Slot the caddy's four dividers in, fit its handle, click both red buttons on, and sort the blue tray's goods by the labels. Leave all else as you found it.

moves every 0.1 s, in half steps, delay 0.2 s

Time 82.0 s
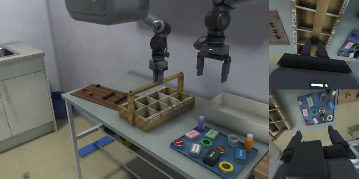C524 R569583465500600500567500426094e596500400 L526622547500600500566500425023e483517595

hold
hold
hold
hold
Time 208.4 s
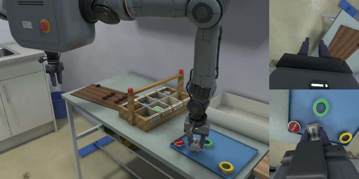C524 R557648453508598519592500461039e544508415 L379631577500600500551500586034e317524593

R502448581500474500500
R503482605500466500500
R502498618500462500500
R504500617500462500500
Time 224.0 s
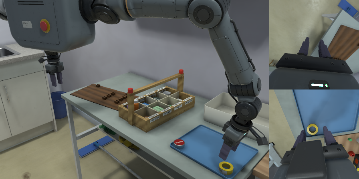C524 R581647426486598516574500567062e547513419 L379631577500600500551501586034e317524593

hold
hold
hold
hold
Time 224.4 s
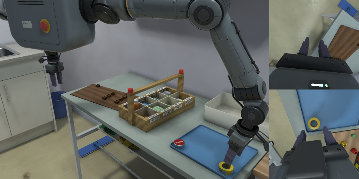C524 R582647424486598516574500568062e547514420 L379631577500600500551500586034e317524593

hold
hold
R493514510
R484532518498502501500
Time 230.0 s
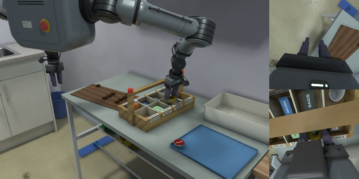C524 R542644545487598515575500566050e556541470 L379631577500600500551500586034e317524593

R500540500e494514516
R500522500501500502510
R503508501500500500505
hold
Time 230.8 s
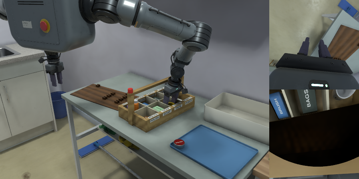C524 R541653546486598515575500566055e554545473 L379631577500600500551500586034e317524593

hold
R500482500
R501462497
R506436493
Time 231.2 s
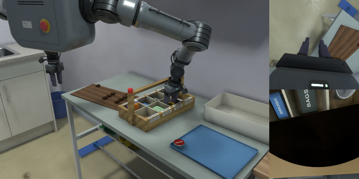C524 R541652546486598515575500566055e555544472 L379631577500600500551501586034e317524593

R508424479
R508450441
R505484403501500502505
R502506382
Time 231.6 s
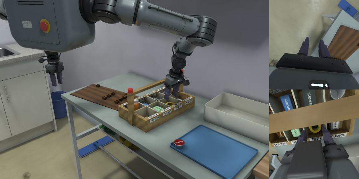C524 R543639540487598515575500566055e557537463 L379631577500600500551500586034e317524593

R503514379
R502516382500498500500
R501516385
R502516382
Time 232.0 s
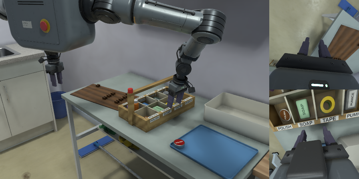C524 R543641514486598516575500566060e556529442 L379631577500600500551501586034e317524593

R502516382
R503514384
R503514384500498500500
R502514386
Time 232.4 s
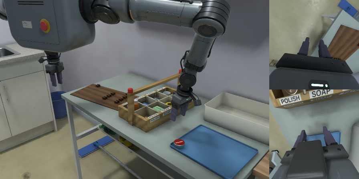C524 R544644488486598516575500566060e552519428 L379631577500600500551501586034e317524593

R503514393
R503510421
R501506451
R501504478e495500489
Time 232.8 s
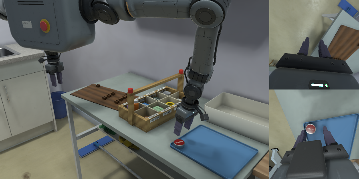C524 R545647466486598515574500567060e548512421 L379631577500600499551501586034e317524593

hold
hold
hold
hold
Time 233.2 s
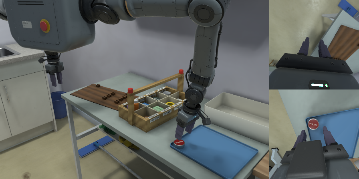C524 R545647463486598516574500567060e547511419 L379631577500600500551501586034e317524593

hold
hold
R491514509
R482530517500498500500
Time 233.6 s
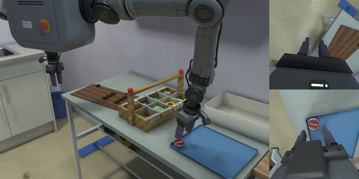C524 R545647463486598515574500567060e547511419 L379631577500600500551500586034e317524593

R476546520
R482554517
R489544510
R497526504
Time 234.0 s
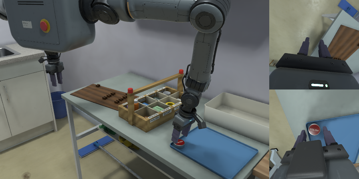C524 R541657467486598515574500568060e550519425 L379631577500600500551500586034e317524593

R502512499
hold
hold
R498500501500500500483
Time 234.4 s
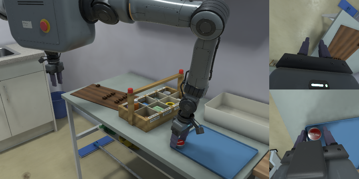C524 R540660467486598515574500567060e551522427 L379631577500600500551500586034e317524593

hold
R500500500
hold
hold
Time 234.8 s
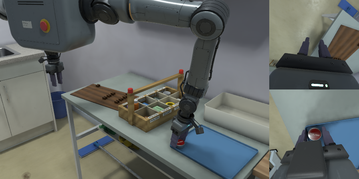C524 R540660467486598515574500567049e551522427 L379631577500600500551500586034e317524593

hold
R500500500500500500494
hold
hold
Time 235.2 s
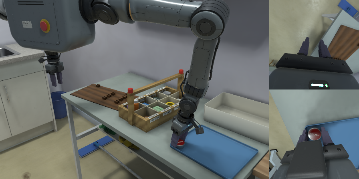C524 R540660467486598515574500567048e551522427 L379631577500600500551500586034e317524593

R500482500
R500460500
R502430499
R499410503
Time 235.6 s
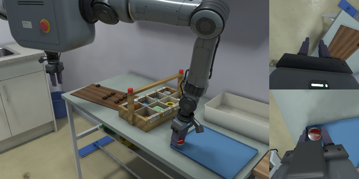C524 R540656467486598515574500567048e550519425 L379631577500600500551500586034e317524593

R487406519
R469416543
R452450571
R439484591500502500500
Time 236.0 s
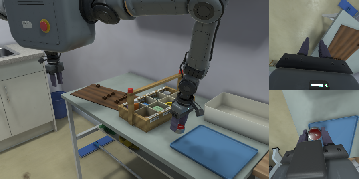C524 R537637471486598515574500567048e545507417 L379631577500600500551501586034e317524593

R432500600
R432502600500502500500
R434500599
R433500598501502502500
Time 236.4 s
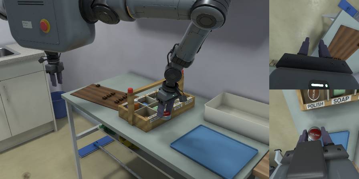C524 R523635492487598515575500566048e551518427 L379631577500600500551501586034e317524593

R436506594e522568589
R444514584e516562594
R466524554
R484532518
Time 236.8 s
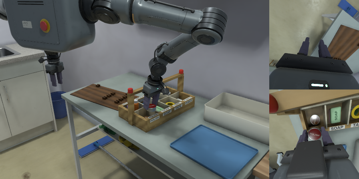C524 R509636512486598516575500566048e556533446 L379631577500600500551500586034e317524593

R497522499
R502508499
hold
hold
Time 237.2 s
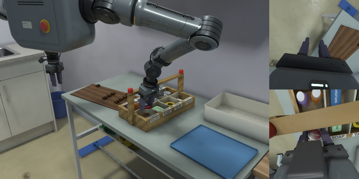C524 R507641515486598516575500566048e556537450 L379631577500600500551500586034e317524593

hold
hold
hold
R499512503
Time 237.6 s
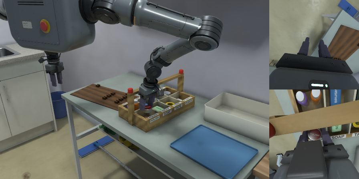C524 R507641515486598516575500566048e556537450 L379631577500600500551500586034e317524593

R498528505499500498500
R497544504
R499552503
R500540500
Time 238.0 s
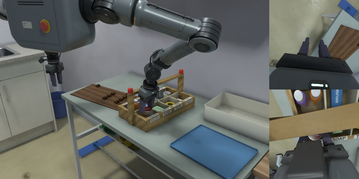C524 R507647516487598515575500566048e555540452 L379631577500600500551500586034e317524593

R500522500500500500510
R500508500500500500507
hold
hold
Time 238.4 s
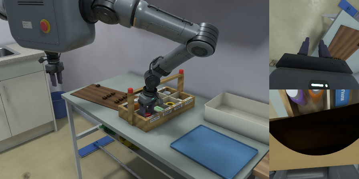C524 R507653516487598515575500566048e554544453 L379631577500600500551500586034e317524593

hold
hold
hold
hold
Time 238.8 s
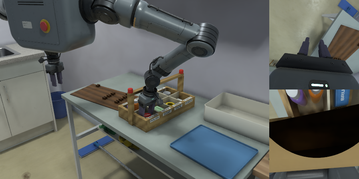C524 R507653516487598515575500566055e554544453 L379631577500600500551500586034e317524593

R502484499
R504466498
R511444495
R519428489
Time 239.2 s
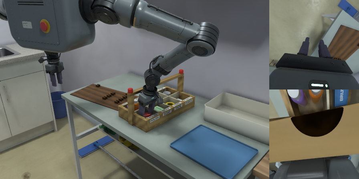C524 R507649516487598516575500566055e555542452 L379631577500600500551500586034e317524593

R539422484
R559426479
R568428479
R563434479500500500515
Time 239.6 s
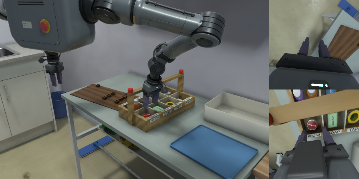C524 R516633512487598516575500566055e556530443 L379631577500600500551500586034e317524593

R548450484
R531470490
R514486496
R504496498
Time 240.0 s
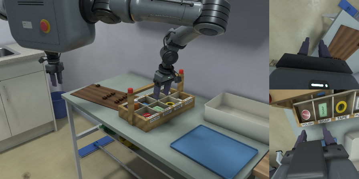C524 R526621509487598516575500566070e554521434 L379631577500600500551501586034e317524593

hold
hold
hold
hold
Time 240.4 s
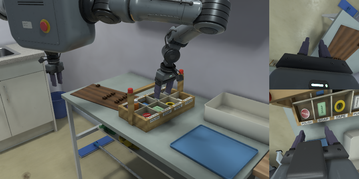C524 R527621509487598516575500566070e554521433 L379631577500600500551500586034e317524593

hold
hold
hold
hold
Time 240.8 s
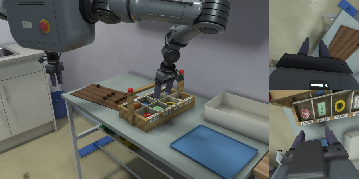C524 R527621509487598516575500566070e554521434 L379631577500600500551500586034e317524593

hold
hold
hold
hold
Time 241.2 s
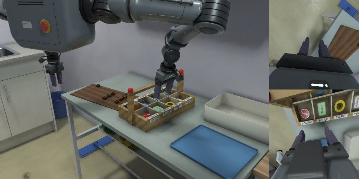C524 R527621509487598516575500566070e554521434 L379631577500600500551500586034e317524593

hold
hold
hold
hold
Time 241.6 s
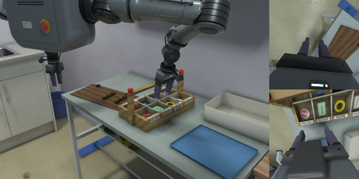C524 R527621509487598516575500566070e554521434 L379631577500600500551500586034e317524593

hold
hold
hold
hold
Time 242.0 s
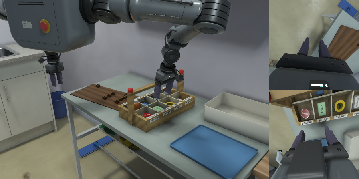C524 R527621509487598516575500566070e554521434 L379631577500600500551500586034e317524593

done
